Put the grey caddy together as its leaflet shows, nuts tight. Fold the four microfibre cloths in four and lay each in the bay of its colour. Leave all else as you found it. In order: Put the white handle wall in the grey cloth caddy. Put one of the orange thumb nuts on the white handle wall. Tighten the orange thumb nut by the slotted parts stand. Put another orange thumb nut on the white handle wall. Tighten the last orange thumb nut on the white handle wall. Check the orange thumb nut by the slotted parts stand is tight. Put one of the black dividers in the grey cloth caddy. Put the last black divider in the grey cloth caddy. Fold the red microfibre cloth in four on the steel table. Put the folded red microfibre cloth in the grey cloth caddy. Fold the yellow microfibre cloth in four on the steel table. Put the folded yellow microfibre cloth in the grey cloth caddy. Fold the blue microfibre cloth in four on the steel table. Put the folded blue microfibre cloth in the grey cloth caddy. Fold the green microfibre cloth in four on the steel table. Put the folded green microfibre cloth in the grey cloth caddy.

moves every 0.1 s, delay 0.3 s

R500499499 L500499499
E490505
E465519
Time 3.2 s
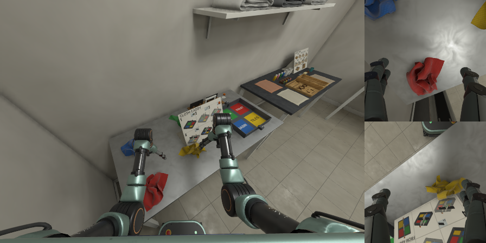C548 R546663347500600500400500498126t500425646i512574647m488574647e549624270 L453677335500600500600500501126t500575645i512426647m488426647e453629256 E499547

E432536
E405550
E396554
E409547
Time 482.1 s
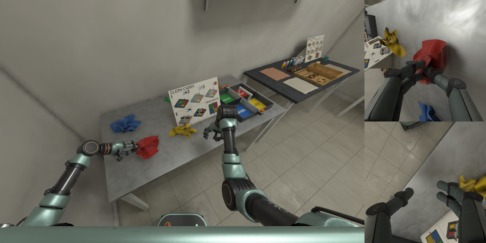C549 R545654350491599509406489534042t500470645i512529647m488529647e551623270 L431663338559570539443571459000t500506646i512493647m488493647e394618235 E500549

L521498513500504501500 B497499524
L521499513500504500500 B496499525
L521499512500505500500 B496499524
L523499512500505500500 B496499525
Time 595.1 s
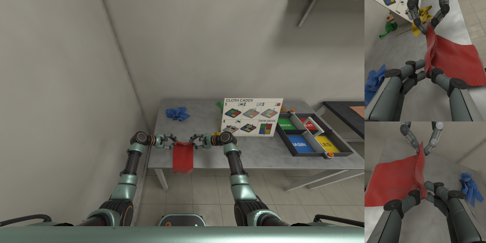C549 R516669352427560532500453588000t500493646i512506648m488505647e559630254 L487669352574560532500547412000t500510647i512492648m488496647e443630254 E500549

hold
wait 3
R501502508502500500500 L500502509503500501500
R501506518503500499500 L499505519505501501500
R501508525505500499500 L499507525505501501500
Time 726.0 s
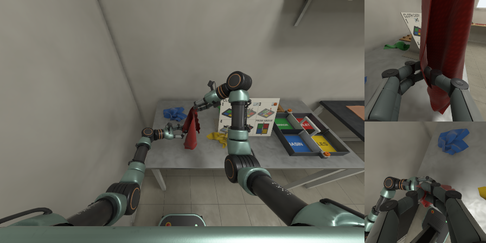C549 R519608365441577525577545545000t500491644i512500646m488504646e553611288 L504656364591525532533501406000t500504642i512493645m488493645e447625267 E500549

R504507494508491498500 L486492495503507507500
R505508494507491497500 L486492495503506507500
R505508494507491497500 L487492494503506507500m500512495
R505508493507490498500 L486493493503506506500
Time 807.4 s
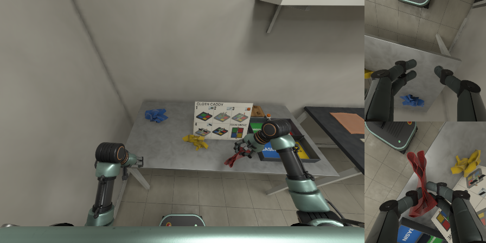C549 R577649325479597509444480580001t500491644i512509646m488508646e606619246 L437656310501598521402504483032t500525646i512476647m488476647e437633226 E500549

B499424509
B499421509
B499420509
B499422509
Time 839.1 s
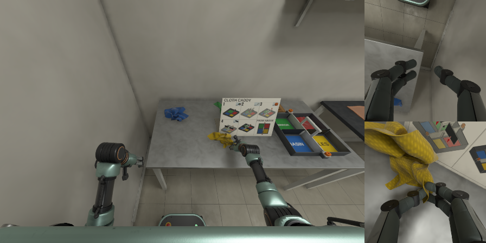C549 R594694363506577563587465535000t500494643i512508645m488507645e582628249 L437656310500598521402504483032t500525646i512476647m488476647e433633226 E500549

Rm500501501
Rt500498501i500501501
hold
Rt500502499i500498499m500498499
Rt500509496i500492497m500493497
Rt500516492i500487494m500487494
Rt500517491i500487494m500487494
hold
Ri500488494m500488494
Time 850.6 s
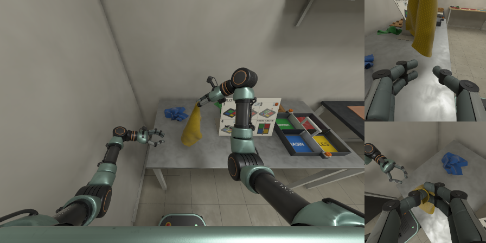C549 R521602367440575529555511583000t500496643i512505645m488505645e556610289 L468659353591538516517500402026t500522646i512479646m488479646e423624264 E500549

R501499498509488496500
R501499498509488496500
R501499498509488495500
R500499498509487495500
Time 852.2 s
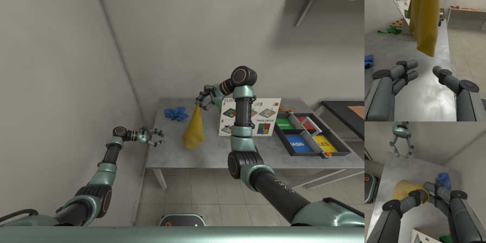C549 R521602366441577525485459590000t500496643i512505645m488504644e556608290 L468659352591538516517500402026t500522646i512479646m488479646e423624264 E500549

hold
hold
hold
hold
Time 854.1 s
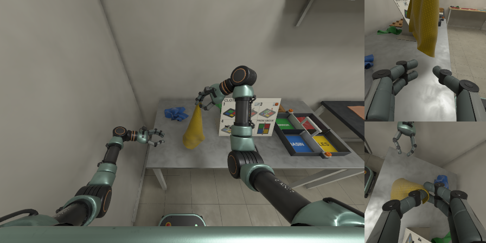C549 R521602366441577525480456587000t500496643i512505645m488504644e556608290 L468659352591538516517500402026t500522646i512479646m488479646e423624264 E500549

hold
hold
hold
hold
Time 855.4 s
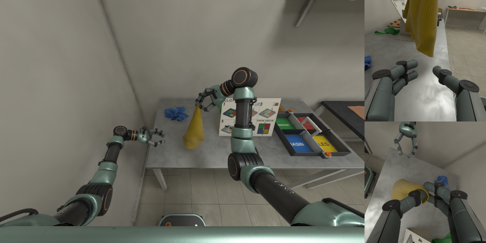C549 R521602362439575525480455587000t500496643i512505645m488504644e556612287 L470658352592537512513500401026t500522646i512479646m488479646e425623267 E500549

R496499470501498505500 L513495498500510501500
R495499470502498504500 L513496498500510501500
R496500470502498504500 L513496498500510501500
R496500470501498505500 L513496498500509501500
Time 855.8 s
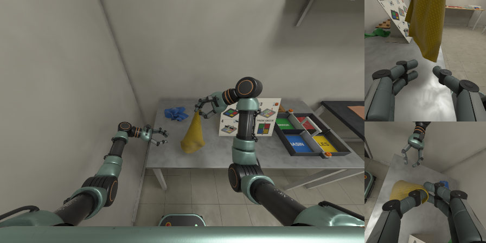C549 R519602351434571526481451585000t500496643i512505645m488504644e557618279 L475657352592539500500500400026t500522646i512479646m488479646e429620274 E500549

R496500471501498505500 L513496498500509501500
R496499471501498504500 L513496498500509501500
R497499476501498503500 L511496498500508501500
R497500481501498503500 L508496498501506501500
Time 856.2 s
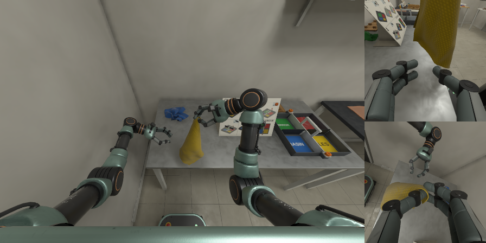C549 R517602339429566526482448584000t500496643i512505645m488504644e558624270 L480656351591540487486500401026t500522646i512479646m488479646e433616281 E500549

R498500489 L504498498
L502498498500501500500
L500499498
hold
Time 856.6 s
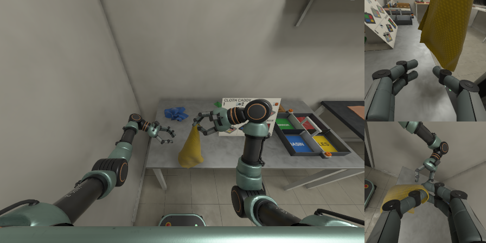C549 R515603330426562525483446582000t500496643i512505645m488504644e558627264 L484655351589541478476500403026t500522646i512479646m488479646e436613286 E500549

hold
hold
hold
hold
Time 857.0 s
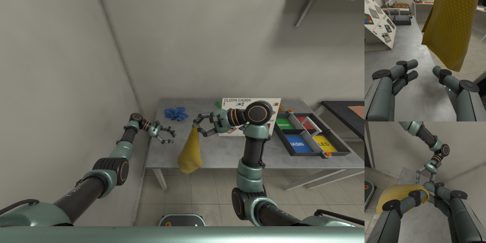C549 R515602330426562525482446582000t500496643i512505645m488504644e558627264 L484655350589540478476500403026t500522646i512479646m488479646e436613286 E500549

hold
hold
hold
hold
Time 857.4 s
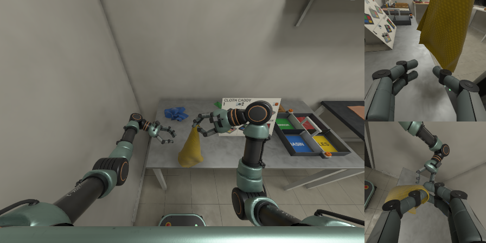C549 R515602330426562525482446582000t500496643i512505645m488504644e558627264 L484655350589540478476500403026t500522646i512479646m488479646e436613286 E500549

hold
hold
hold
hold
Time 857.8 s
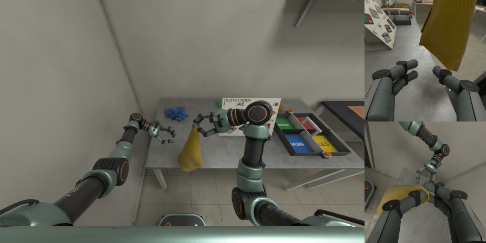C549 R515602330426562525482446582000t500496643i512505645m488504644e558627264 L484655350589540478476500403026t500522646i512479646m488479646e436613286 E500549

hold
hold
hold
hold
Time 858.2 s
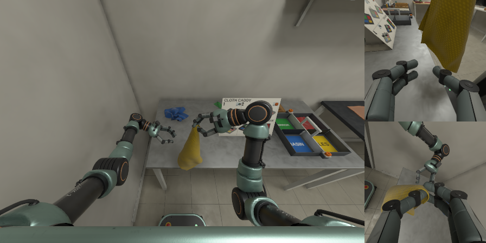C549 R515602330426562525482446582000t500496643i512505645m488504644e558627264 L484655350589540478476500403026t500522646i512479646m488479646e436613286 E500549

hold
hold
hold
hold
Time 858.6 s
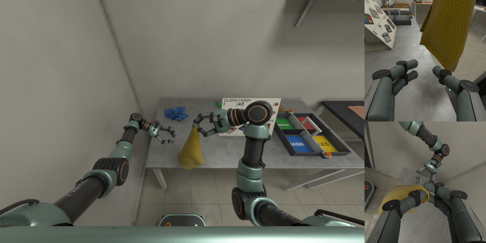C549 R515602330426562525482446582000t500496643i512505645m488504644e558627264 L484655350589540478476500403026t500522646i512479646m488479646e436613286 E500549

hold
hold
hold
hold
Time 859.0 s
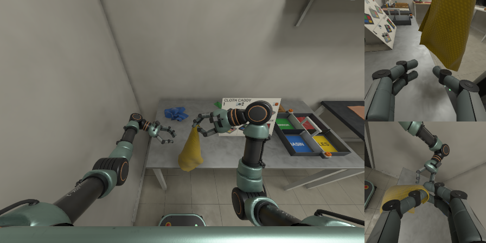C549 R515602330426562525482446582000t500496643i512505645m488504644e558627264 L484655350589540478476500403026t500522646i512479646m488479646e436613286 E500549

hold
hold
hold
hold
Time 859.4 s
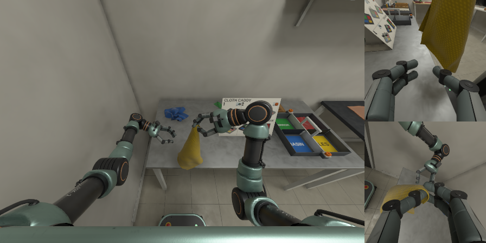C549 R515602330426562525482446582000t500496643i512505645m488504644e558627264 L484655350589540478476500403026t500522646i512479646m488479646e436613286 E500549

hold
hold
hold
hold
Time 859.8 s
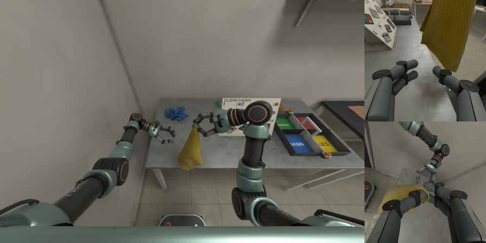C549 R515602330426562525482446582000t500496643i512505645m488504644e558627264 L484655350589540478476500403026t500522646i512479646m488479646e436613286 E500549

hold
hold
hold
hold
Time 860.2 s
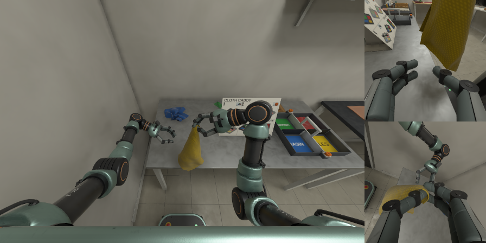C549 R515602330426562525482446582000t500496643i512505645m488504644e558627264 L484655350589540478476500403026t500522646i512479646m488479646e436613286 E500549

hold
L505497498500501499500t500505500i500495500m500495500
L512495498500502498500
L518493497499503497500
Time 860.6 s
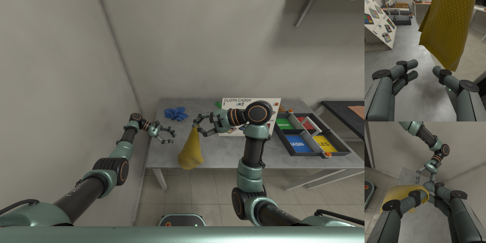C549 R515602330426562525482446582000t500496643i512505645m488504644e558627264 L484655350589540478476500403026t500522646i512479646m488479646e436613286 E500549

L520491496499503496500
L521490496499503496500
L520491496499503496500
L518492496499502496500
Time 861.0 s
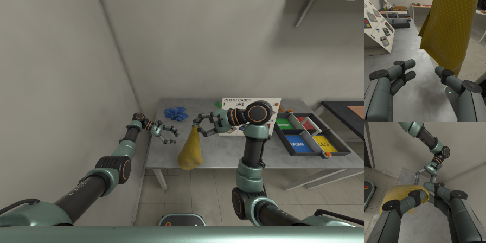C549 R515602330426562525482446582000t500496643i512505645m488504644e558627264 L490653350589537474472500404036t500527646i512474647m488474646e439611287 E500549

L513494497499501497500
L507496498500501498500
L503498498
hold
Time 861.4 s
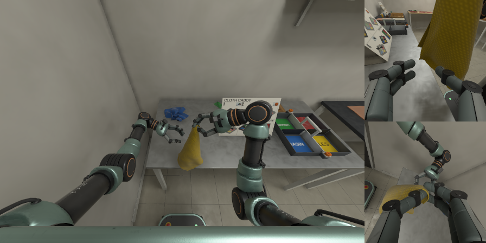C549 R515602330426562525482446582000t500496643i512505645m488504644e558627264 L497650349590532471469500405036t500527646i512474647m488474646e443610289 E500549

hold
hold
hold
hold
hold
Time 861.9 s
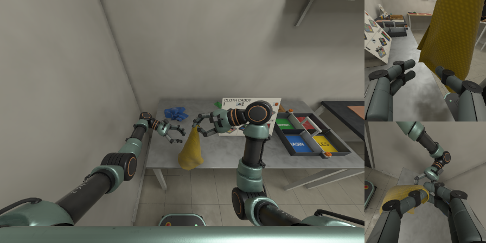C549 R515602330426562525482446582000t500496643i512505645m488504644e558627264 L498650349590531470469500405036t500527646i512474647m488474646e443610289 E500549

hold
L501499499503501500500t500497500i500502500m500502500
L504500500507503500500t500495500i500505500m500505500
L506501500510504500500t500495500
L507502500512505500500t500495500i500505500m500504500
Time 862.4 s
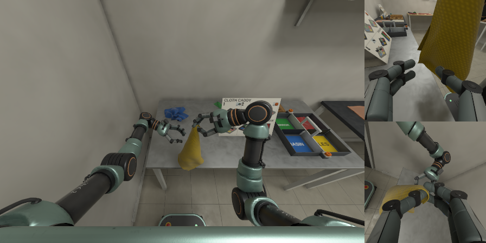C549 R515602330426562525482446582000t500496643i512505645m488504644e558627264 L498650349590531470469501405036t500527646i512474647m488474646e443609289 E500549

L507502500513505500500t500498500i500502500m500501500
L508502500513506500500t500495498i500503499m500503499
L507502500513505500500t500498500i500503500m500503500
L507502500513505500500t500495498i500504499m500503499
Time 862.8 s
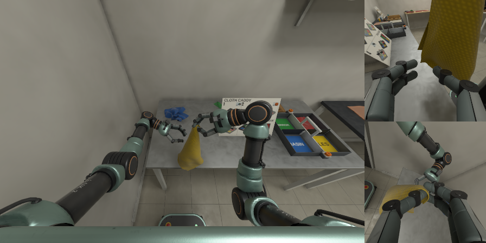C549 R515602330426562525482446582000t500496643i512505645m488504644e558627264 L501651349589535470463514408025t500521646i512479647m488479646e445608290 E500549

L507502500513505499500t500490497i500507498m500507498
L507502500513506499500t500499500i500501500m500501500
L507502500513506500500t500496499i500504499m500504499
L507502500513505500500t500506503i500497502m500497502
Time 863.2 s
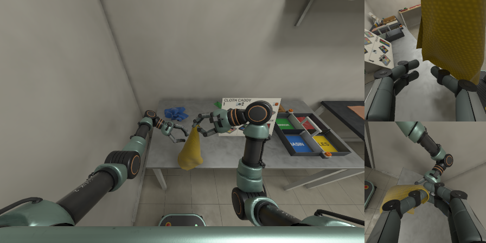C549 R515602330426562525482446582000t500496643i512505645m488504644e558627264 L504653350586541470456531415018t500517644i512482646m488482646e448608290 E500549

L507502500513505500500t500505502
L507503500513505500500i500497501
L507502500513505500500
L508502500513505499500
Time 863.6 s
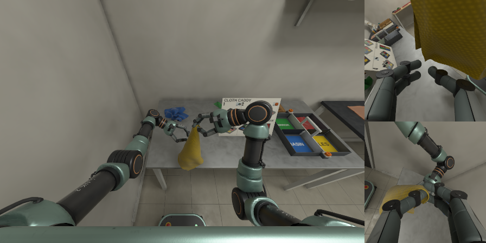C549 R515602330426562525482446582000t500496643i512505645m488504644e558627264 L506654351585545471451544425012t500514644i512485645m488485645e449607290 E500549

L510504500512505499500
L513506500510504500500
L521511499506502500500
L527514498
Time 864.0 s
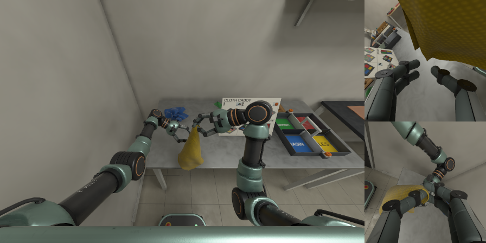C549 R515602330426562525482446582000t500496643i512505645m488504644e558627264 L510656351583550474446558440020t500519646i512482646m488482647e452608289 E500549

L520510490
L508503483
L499500484
hold
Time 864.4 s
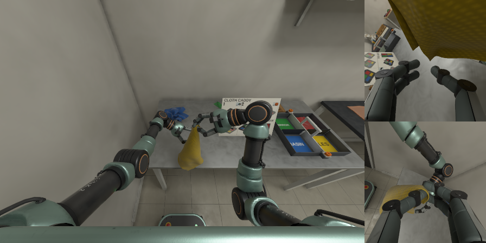C549 R515602330426562525482446582000t500496643i512505645m488504644e558627264 L517660351582551475444563446020t500519646i512482646m488482647e456605292 E500549

L499498498
hold
hold
hold
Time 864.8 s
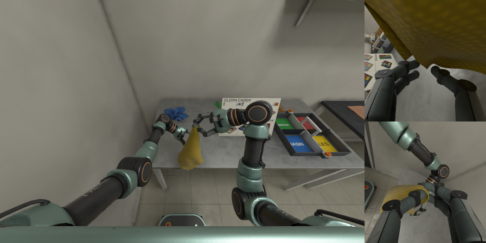C549 R515602330426562525482446582000t500496643i512505645m488504644e558627264 L519661347582552475444563446020t500519646i512482646m488482647e458610286 E500549

hold
hold
hold
L499499499
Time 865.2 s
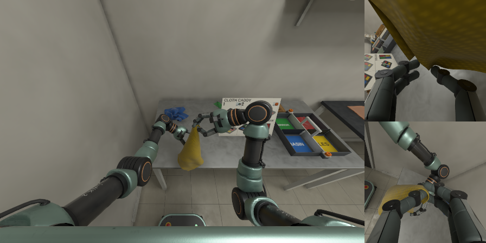C549 R515602330426562525482446582000t500496643i512505645m488504644e558627264 L519661347582552475444562445020t500519646i512482646m488482647e457610285 E500549

hold
hold
hold
hold
